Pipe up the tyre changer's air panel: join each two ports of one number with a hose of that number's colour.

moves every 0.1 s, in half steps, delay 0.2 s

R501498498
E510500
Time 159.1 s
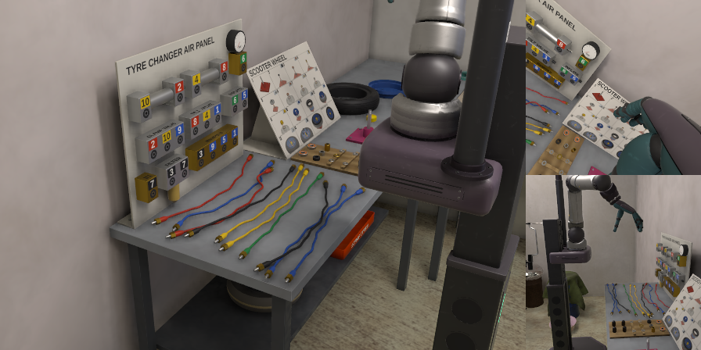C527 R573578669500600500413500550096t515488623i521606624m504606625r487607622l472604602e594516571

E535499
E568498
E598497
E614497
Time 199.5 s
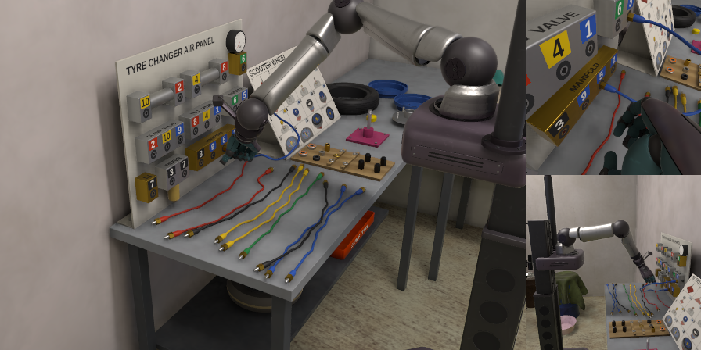C527 R473681617450586507535513593011t517528606i517566608m507543574r490540566l479539559e552581626

R444542391508480498500
R440546396510480494500
R430550407514480492500
R421552419514480492500
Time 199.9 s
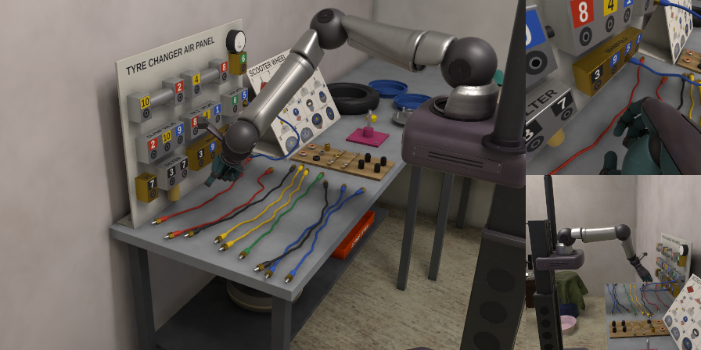C527 R463688598450587504524509597011t517528606i517566608m507543574r490540566l479539559e541588615

R410550444512482493500e457574405
R404546470509486495500
R415534496505490497500
R432524510500492500500
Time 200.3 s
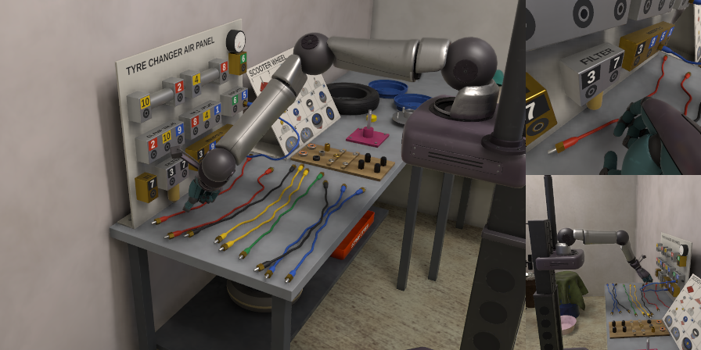C527 R449697585454589506513501599011t517528606i517566608m507543574r490540566l479539559e530599597

R459510512
hold
hold
R501498502
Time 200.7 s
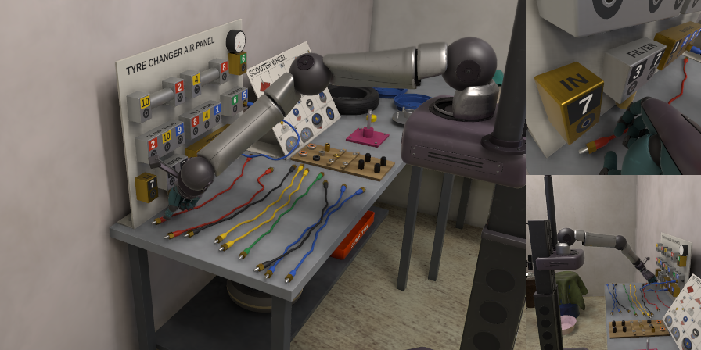C527 R437702585455589504509500600011t517528606i517566608m507543574r490540566l479539559e527608587

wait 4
R504496502
hold
hold
hold
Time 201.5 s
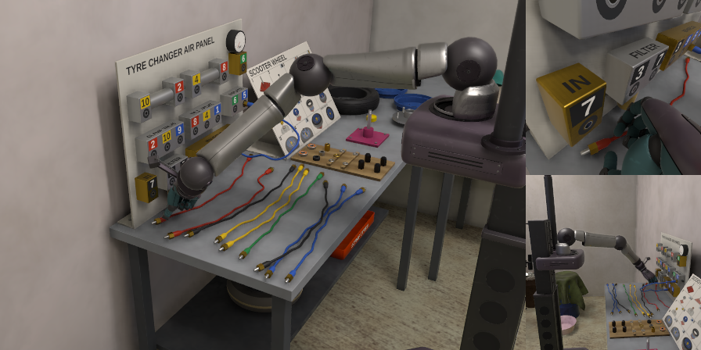C527 R437702586454589504509500600011t517528606i517566608m507543574r490540566l479539559e527608587

hold
R502506508501500502500
R501514518500500504500
R501526525501500506500
R500534528500498507500
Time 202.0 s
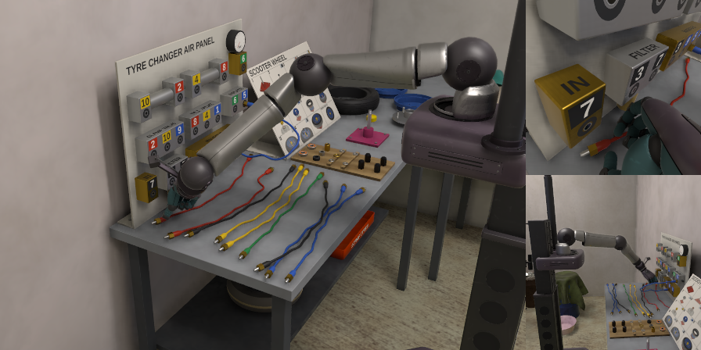C527 R437702586454589504509500600011t517528606i517566608m507543574r490540566l479539559e528608587

R502536520
R504530511500500504500
R510518497
R519510485
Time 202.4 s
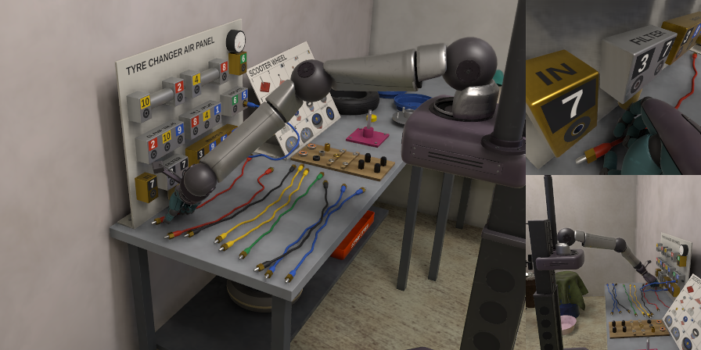C527 R437708590451587504508500600011t517528606i518565608m507543574r490540566l479539559e528612588

R526502473
R527496471500498500500
R517488478500496500500
R509480488500492500500
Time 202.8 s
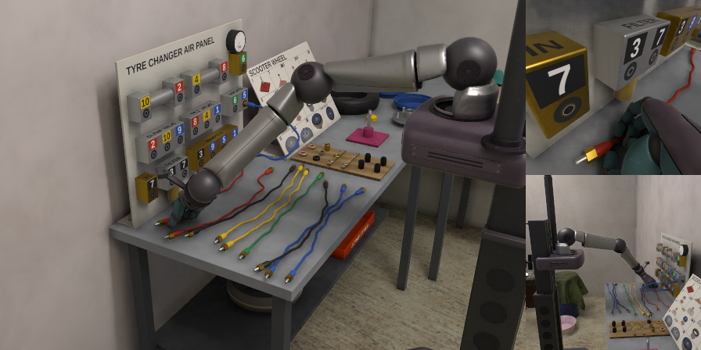C527 R439710588450587505509500600011t517528606i517565607m507543574r490540566l479539559e529613587

R500478493499486503500
R499480491500480504500
R500484488500476504500
R502488487500476504500
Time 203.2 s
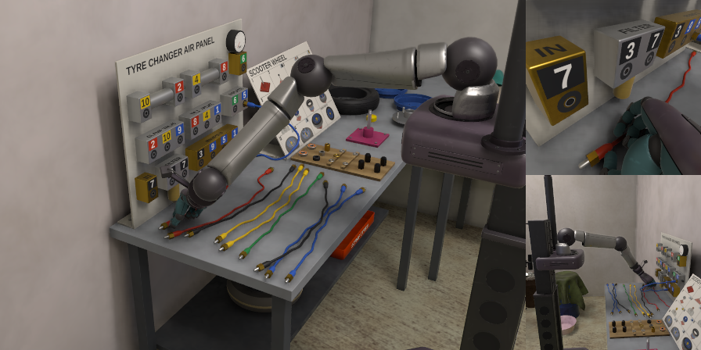C527 R440707585449586502503500600011t517528606i517565608m507543574r490540566l479539559e528610589

R500490488499478503500
R502496492499482503500
R501496495
hold
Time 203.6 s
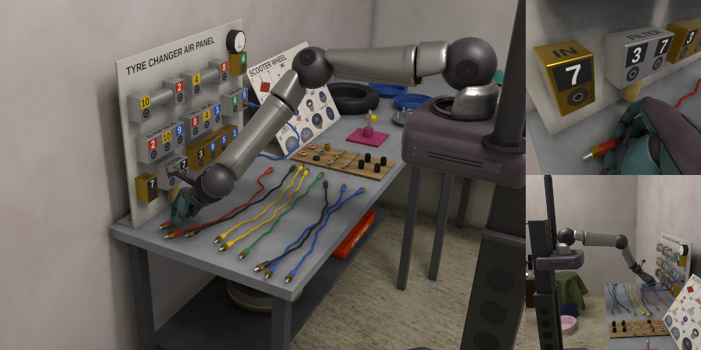C527 R440705582448585495489500599011t517528606i517565608m507543574r490540566l479539559e529606593

hold
hold
R504496495499494498500
R504496491500488496500
R505494485501482495500
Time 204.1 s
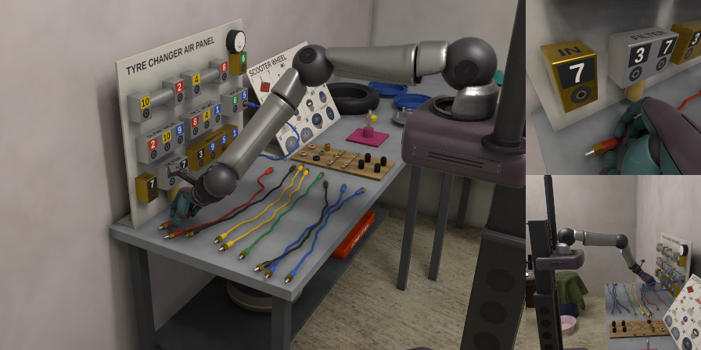C527 R440705582448585493486500599011t517528606i517565608m507543574r490540566l479539559e529605594

R507496480502476492500
R510496473503470489500
R510496469503464489500
R510498466505462488500
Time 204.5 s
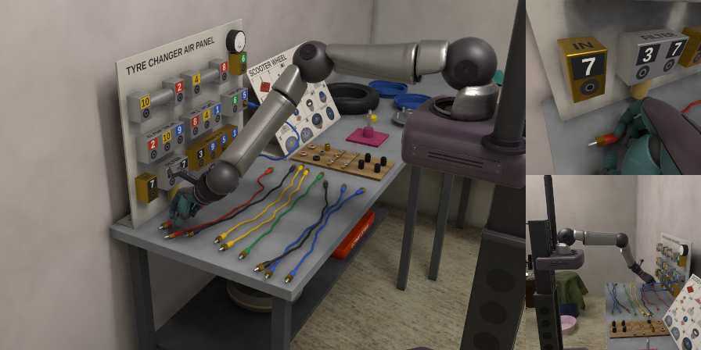C527 R441705579452587488475500597011t517528606i517565608m507543574r490540566l479539559e530603595

R510502466505462488500e502492508
R510506469505466488500
R508510474504470491500
R507518480503478494500
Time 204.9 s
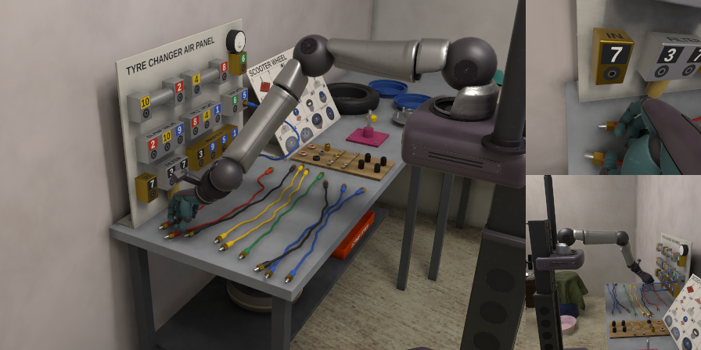C527 R443705572463591481454500589011t517528606i517565608m507543574r490540566l479539559e530600596

R505520485502484496500
R508518486
R513506486
R517500481
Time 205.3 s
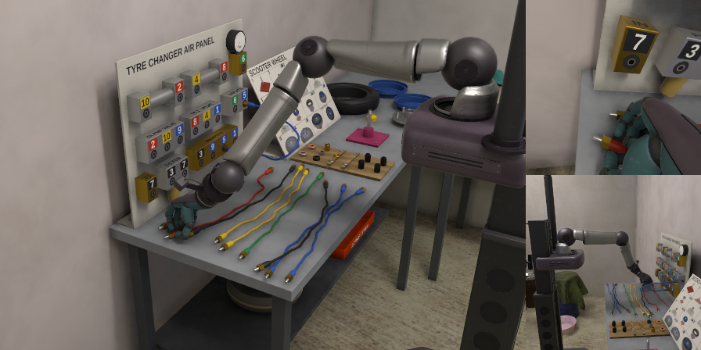C527 R444709569469593478443500582011t517528606i517565608m507543574r490540566l479539559e530600596

R516496484500500500500
R509490495
R504480514498498501500
R498472536496496505500
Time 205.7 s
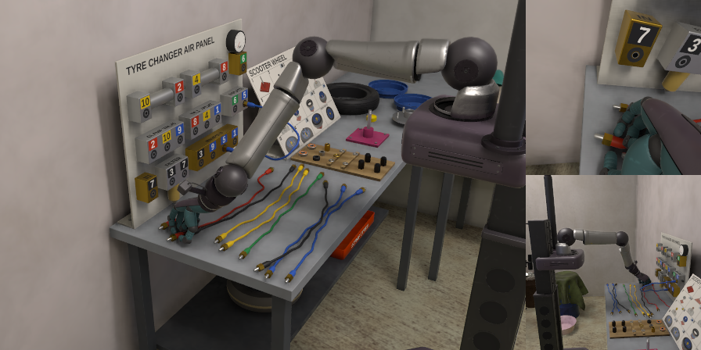C527 R446709566469593478442500581011t517528606i517565608m507543574r490540566l479539559e530601595

R496470553495496507500
R496472565493496508500
R497474567493496511500
R497480559492494509500
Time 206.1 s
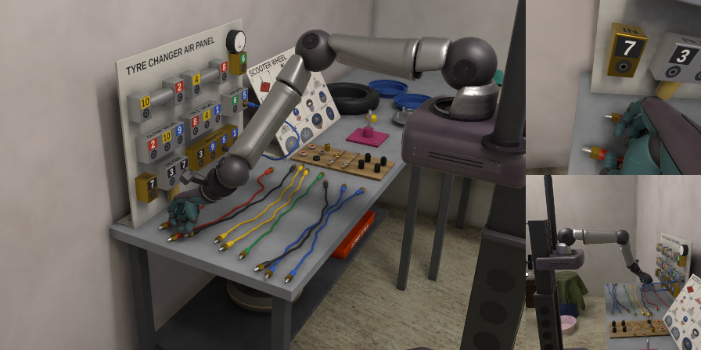C527 R445705572467591475440500580011t517528606i517565608m507543574r490540566l479539559e531597600

R499486547
R498490529496498505500
R501494513
hold
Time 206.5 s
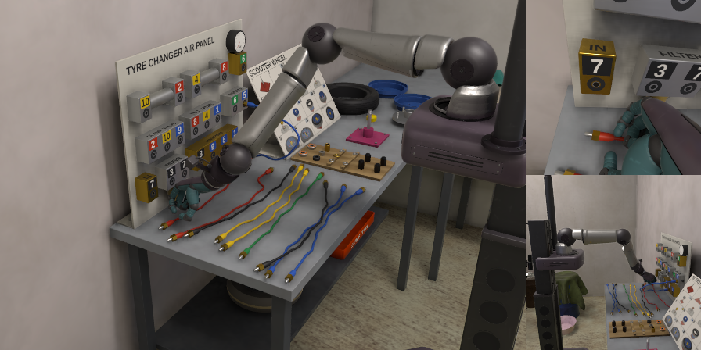C527 R444702581464589471438501579011t517528606i517565608m507543574r490540566l479539559e536595608

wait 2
R501500502502504499500
R498502501503508498500
R497506502504516495500
R496508500505520493500
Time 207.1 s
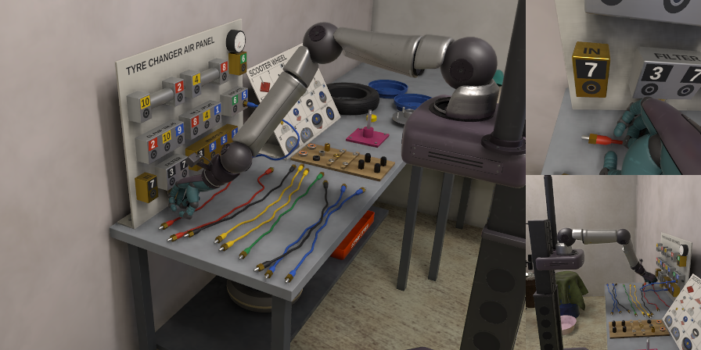C527 R444702582463588470438501579011t517528606i517565608m507543574r490540566l479539559e536595609

R494512501505526493500e480522465
R492516502507528492500
R494520501505528493500
R494520501505524493500
